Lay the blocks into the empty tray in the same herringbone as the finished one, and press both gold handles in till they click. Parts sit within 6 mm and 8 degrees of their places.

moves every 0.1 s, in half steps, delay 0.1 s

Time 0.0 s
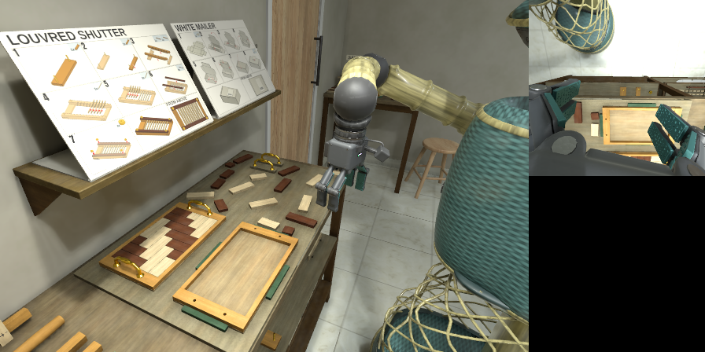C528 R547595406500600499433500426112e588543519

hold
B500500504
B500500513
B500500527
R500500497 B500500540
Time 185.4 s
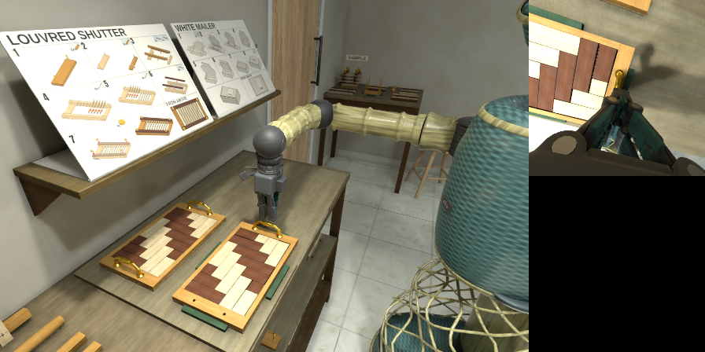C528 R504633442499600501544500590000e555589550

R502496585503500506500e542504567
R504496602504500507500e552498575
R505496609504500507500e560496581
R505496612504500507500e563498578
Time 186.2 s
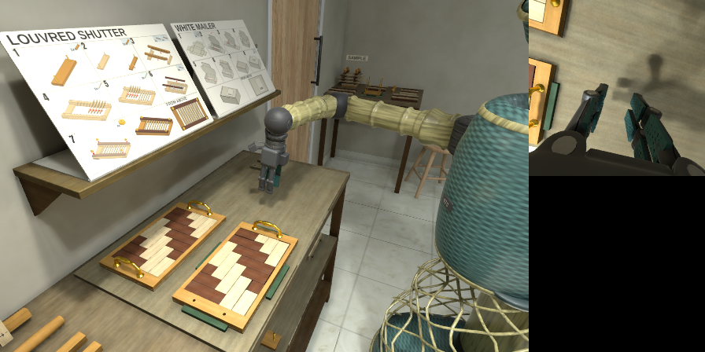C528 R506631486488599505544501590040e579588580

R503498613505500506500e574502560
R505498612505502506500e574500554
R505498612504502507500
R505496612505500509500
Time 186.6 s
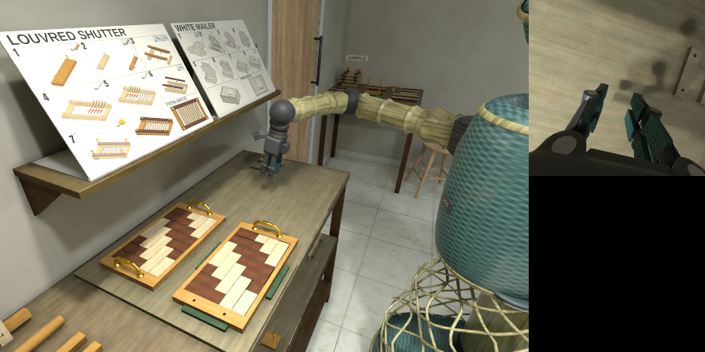C528 R507631511483598508544500590040e595588593

R503496613505500509500
R505500612504500507500e577502540
R505500612504500507500e573508536
R503502611504500507500e571508530
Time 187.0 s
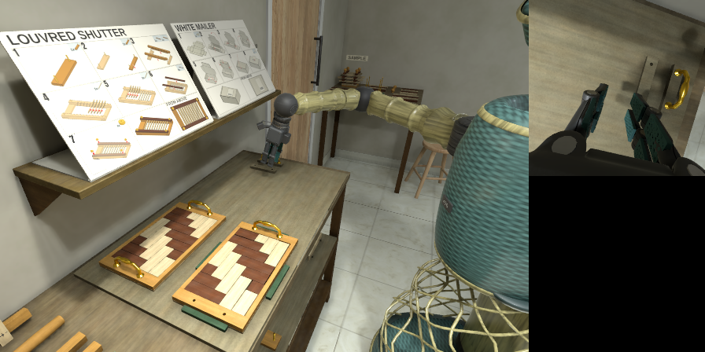C528 R507630536477597511544500590040e612587603

R503504611505500509500e569504529
R504510602505500509500
R504514591504500507500
R504518570504500504500
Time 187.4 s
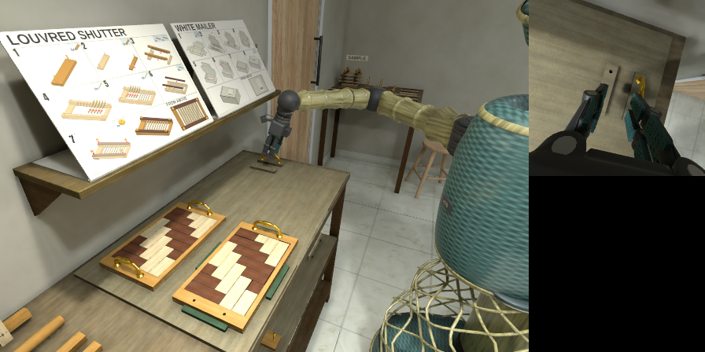C528 R508632559471595513544501590040e628589609

R502516552503502503500
R500512530
R502506514501500501500
R501502504
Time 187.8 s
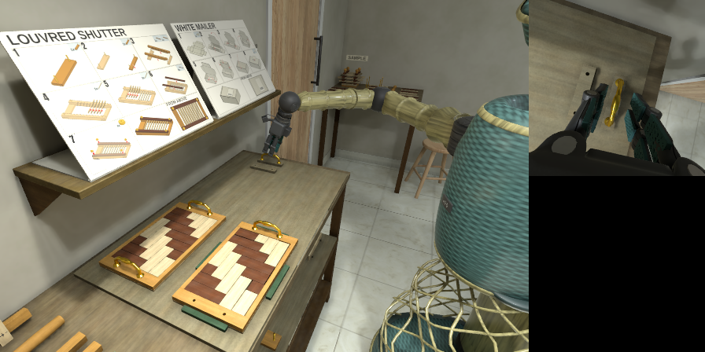C528 R508635569470594515544500590040e634589611

R500500500
hold
R499500496
hold
hold
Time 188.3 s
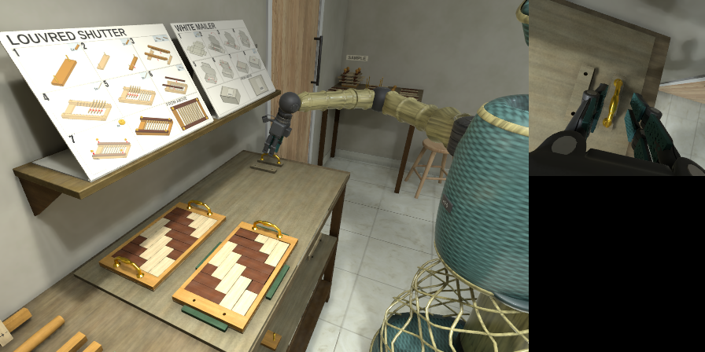C528 R508636570469594515544500590040e635589612

R500510494
R500520494
R502524496
R500522497
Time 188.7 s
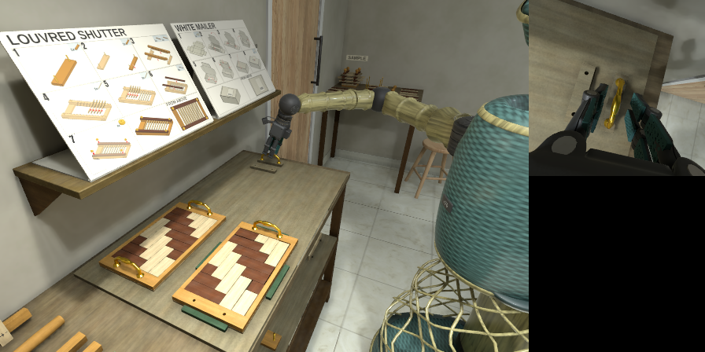C528 R508638569469594515544500590040e635590611

R500514497
R499508499
hold
hold
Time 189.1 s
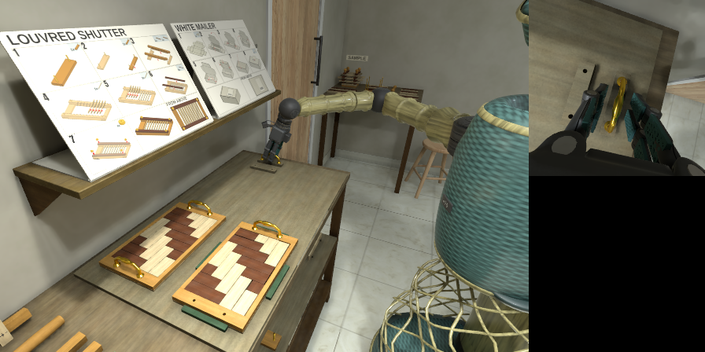C528 R508642569470594515544500590040e635591611

R503498500
hold
R501498499500500500460
hold
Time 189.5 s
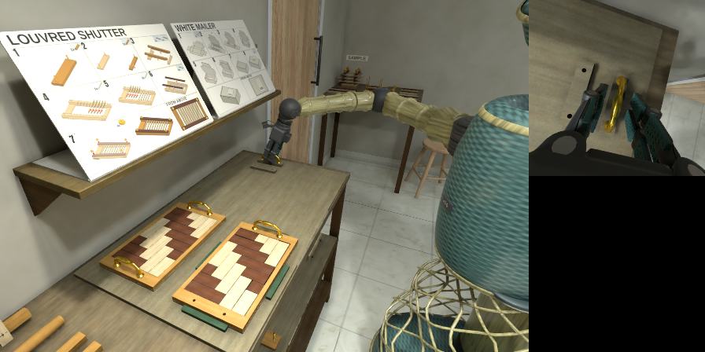C528 R509642569469594515544500590040e635591612

hold
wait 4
R499500499
hold
hold
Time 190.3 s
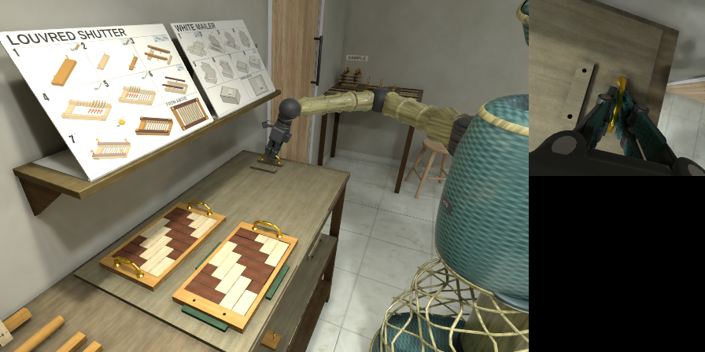C528 R508642569470594515544500590012e635591611

R500496497
R500490497
R500482500
R499474496e499504499
R494470481e486502497
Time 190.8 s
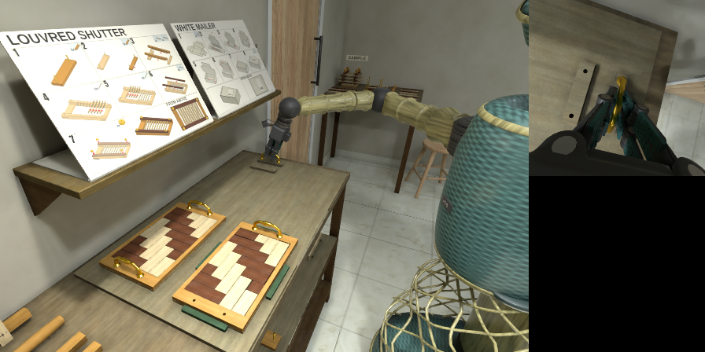C528 R508640569470594515544500590012e635590611

R488472463
R481470444
R475470425
R471476412
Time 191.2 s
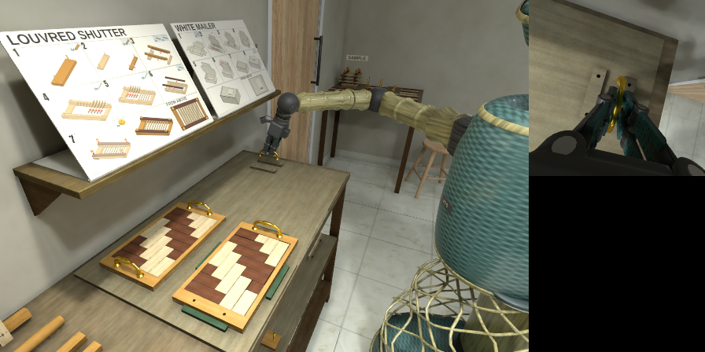C528 R506634562469594515544500590012e629590610

R466482404
R466486401e421500467
R469492401e424506464
R471498400
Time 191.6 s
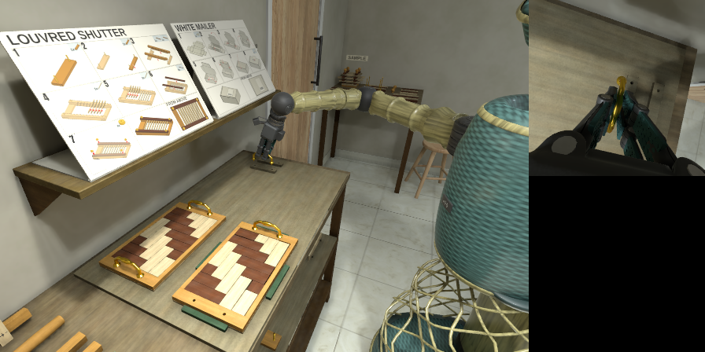C528 R499630542470594515544500590012e614588604

R469498398
R471498397
R472498398
R473498400e429502449
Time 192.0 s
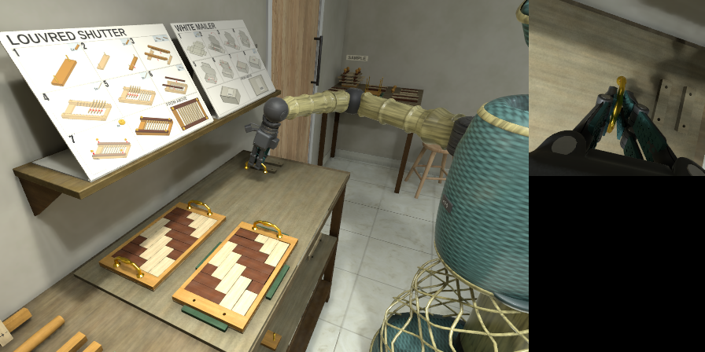C528 R493630520470594515544500590012e597587594

R475498398e428508444
R476500400
R476498397
R479500394
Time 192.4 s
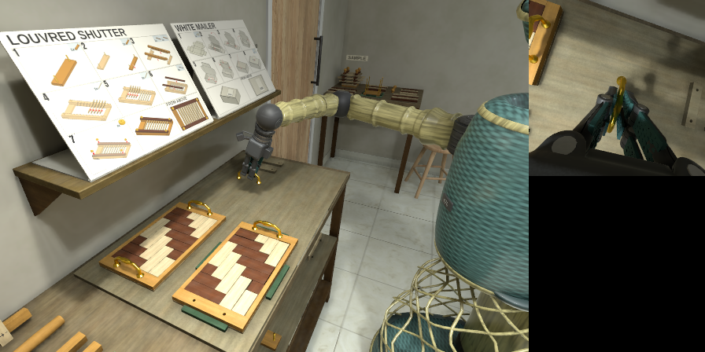C528 R487629499470594515544500590012e581587582

R479498397500500503500e435498429
R481500396e438504429
R481500396e443502425
R479496394e443496422
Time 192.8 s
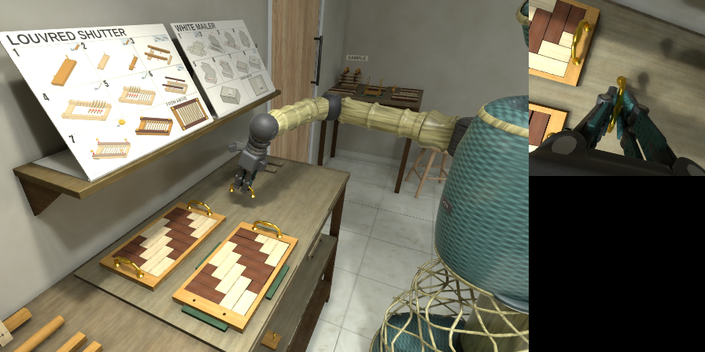C528 R483630476469594515544500590012e567587567

R484502396e448500420
R484496396e449494417
R486502396e454502417
R485494392e455492409
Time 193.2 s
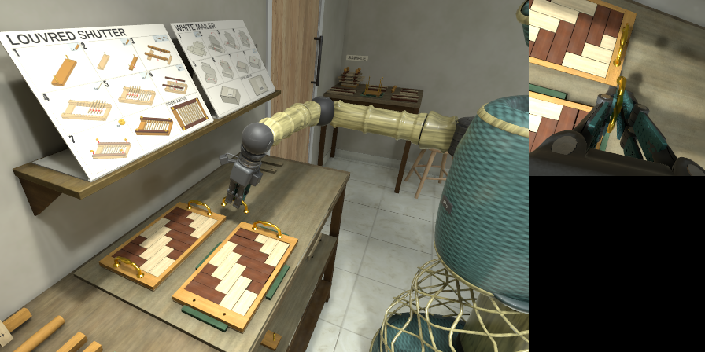C528 R479630454470594515544500590012e555587549

R488504392e459498408
R485496392e462496405
R489498393e467498408
R491500395e472496407
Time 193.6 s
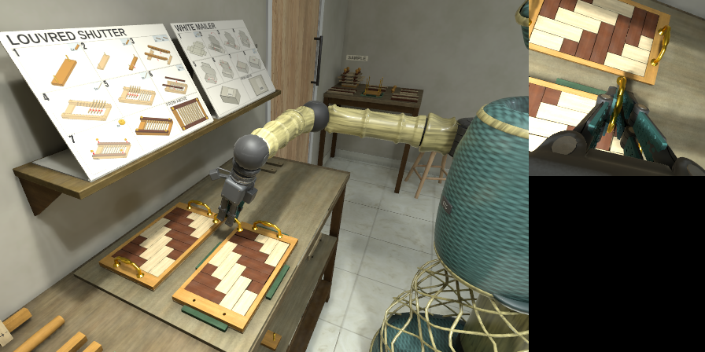C528 R475629430470594515544500590012e546585529

R491502392e475498401
R491498389e478496396
R492498388e482496394
R494502392e486500396
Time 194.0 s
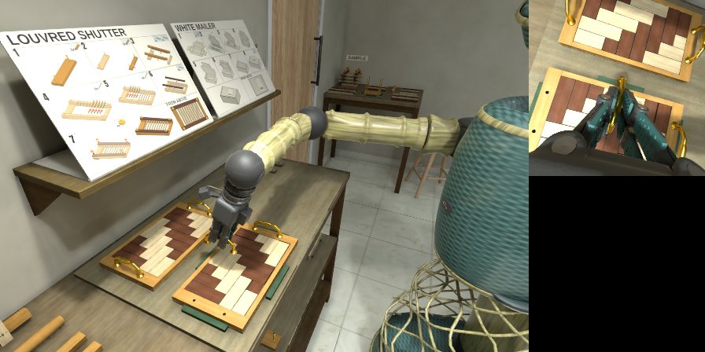C528 R473630407470594515544500590012e540585507

R493510395e492504399
R496518401e497508405
R497520408
R498516429
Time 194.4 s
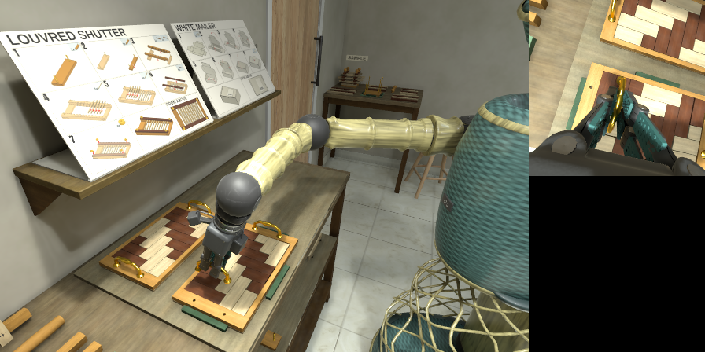C528 R472632384470594515544500590012e539585485

R498514448
R500516470
R499510487
R499502496
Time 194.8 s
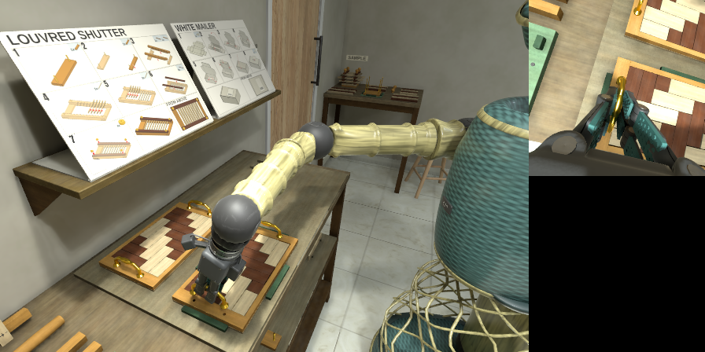C528 R471635372469594515544500590012e539586472

hold
R501500499
hold
hold
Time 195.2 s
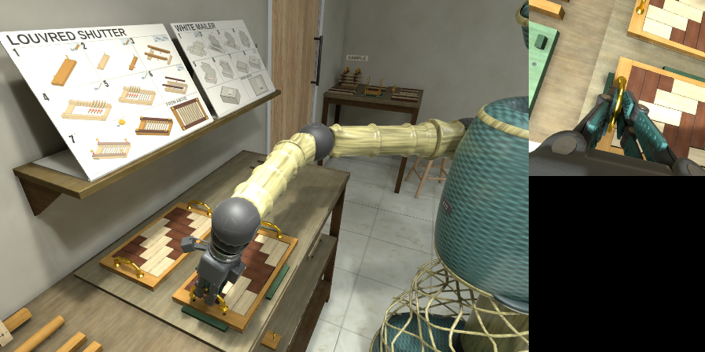C528 R471636371469594515544500590012e539587472

R500498503
hold
hold
R500504500
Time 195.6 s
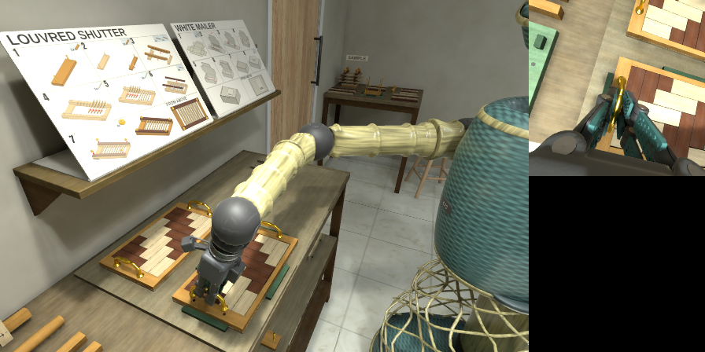C528 R471636371469594515544500590012e539587472

R500510500
R500512500
R501510499
R501510499
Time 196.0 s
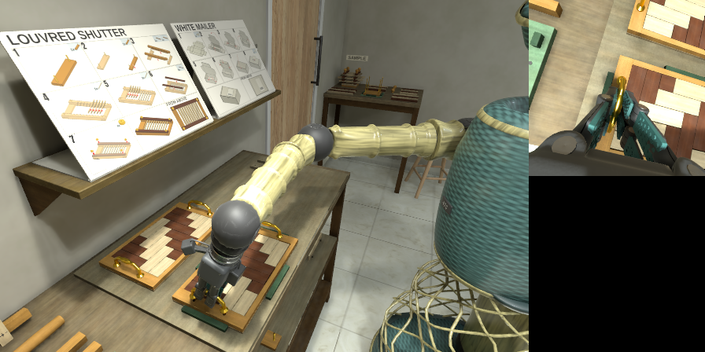C528 R471638371469594515544500590012e539588472

R500512500
hold
R501502501
hold
